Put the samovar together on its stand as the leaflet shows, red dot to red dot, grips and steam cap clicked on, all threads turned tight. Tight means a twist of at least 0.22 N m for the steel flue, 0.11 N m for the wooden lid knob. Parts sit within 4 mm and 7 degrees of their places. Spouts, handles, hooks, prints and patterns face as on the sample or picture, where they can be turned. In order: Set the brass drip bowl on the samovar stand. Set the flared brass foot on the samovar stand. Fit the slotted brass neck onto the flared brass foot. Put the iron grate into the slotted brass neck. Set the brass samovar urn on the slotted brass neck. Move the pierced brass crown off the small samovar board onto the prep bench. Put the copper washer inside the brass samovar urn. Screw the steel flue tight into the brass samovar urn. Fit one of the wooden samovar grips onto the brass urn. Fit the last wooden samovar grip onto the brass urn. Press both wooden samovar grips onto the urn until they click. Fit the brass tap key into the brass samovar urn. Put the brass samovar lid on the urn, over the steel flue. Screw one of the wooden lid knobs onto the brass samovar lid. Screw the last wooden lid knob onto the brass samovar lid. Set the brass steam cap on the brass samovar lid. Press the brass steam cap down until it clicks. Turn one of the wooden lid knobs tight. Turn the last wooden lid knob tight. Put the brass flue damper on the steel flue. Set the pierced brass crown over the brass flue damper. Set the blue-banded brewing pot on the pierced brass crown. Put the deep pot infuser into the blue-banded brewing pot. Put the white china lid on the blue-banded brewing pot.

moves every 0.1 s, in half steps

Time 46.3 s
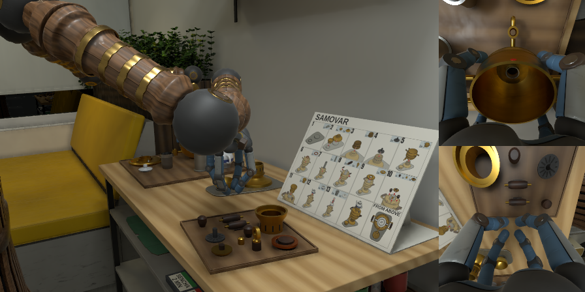C512 R504589516501600501412501547022t500478677i522500677m500520677r480500677e491526415 L472590692500600500406500534143t500582679i580501679m501420679r417501679e370511669

R467512395t500498501i501500501m500503501r498500501e447500408
R467512397t500496502m500506503r494500503e443494409
R469512405e443490417
R471512414e446490427
R477514427e456488443 Lt500480499m498535496
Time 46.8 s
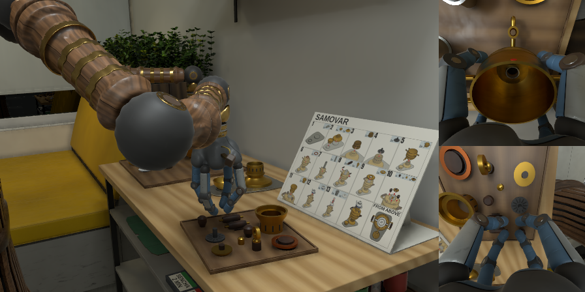C512 R495592491501600501412500547028t500476679i524500679m500524679r476500679e474524390 L472590692500600500406500534143t500582679i580501679m501420679r417501679e370511669

R482516443
R487520462
R493520477
R497512488
R499504496
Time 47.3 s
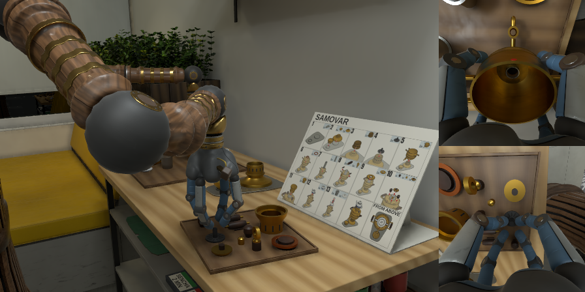C512 R493597483500600500412500547028t500476679i524500679m500524679r476500679e467523382 L472590692500600500406500534143t500582679i580501679m501420679r417501679e370511669

R498500499
hold
hold
R498510499
R498522499
R498524499 Li464498496m497534496r539500496
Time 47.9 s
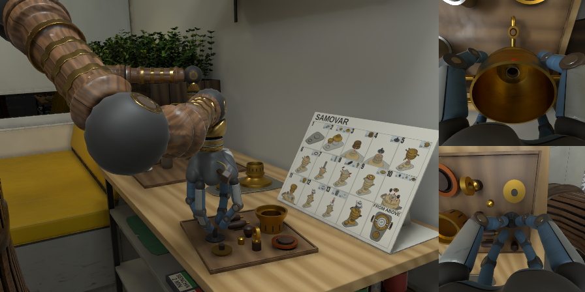C512 R493599483500600500412500547028t500476679i524500679m500524679r476500679e466524382 L472590692500600500406500534143t500582679i580501679m501420679r417501679e370511669

R498522499t500503500i498500500m500498500r503500500
R498516500t500505500i495500500m500495500r505500500
R500508500t500505500r505500500
Rt500505500i495500500m500495500r506500500
Rt500505500i495500500m500495500r506500500 Li464498495m498535496r540500495
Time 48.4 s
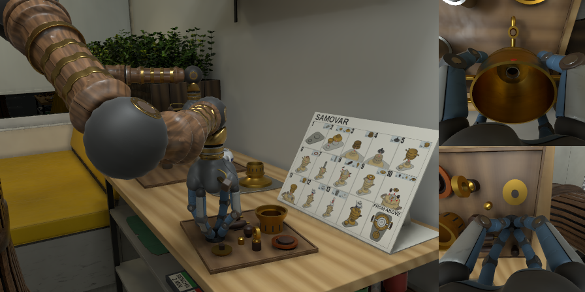C512 R493603483500600500412500547019t500481679i520500679m500520679r481500679e466525383 L472590692500600500406500534143t500582679i579501679m500420679r417501679e370511669

R498498499t500505500i495500500m500495500r506500500
Rt500505500i495500500m500495500r506500500
Rt500505500i494500500m500494500r506500499
Rt500501499i498500499m500498499r503500498
Rt500506495i490500493m500490493r511500493
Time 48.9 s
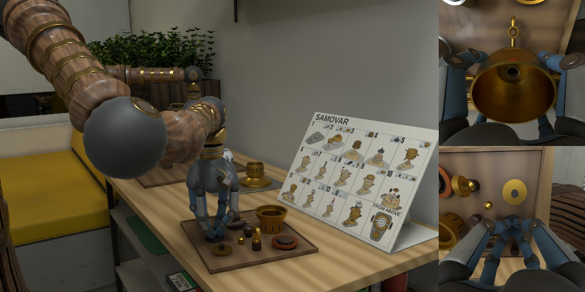C512 R493603483500600500412500547009t500486680i515500680m500515680r486500680e466525383 L472590692500600500406500534143t500582679i579501679m500420679r417501679e370511669

Rt500512492i482500488m500482488r519500488
Rt500515491i478500486m500478486r523500485
hold
R498496499
R498482500
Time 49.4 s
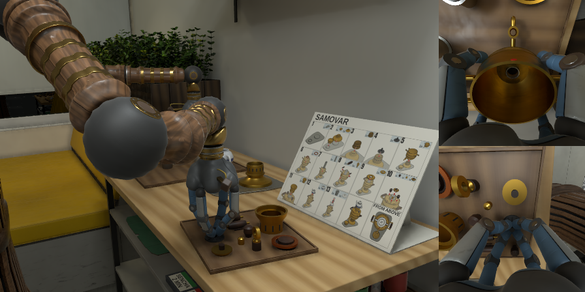C512 R493603483500600500412500547006t500487678i513500678m500513678r488500679e466525383 L472590692500600500406500534143t500582679i579501679m500420679r417501679e370511669

R501466506
R508458525
R513456548
R521462573
R527470588
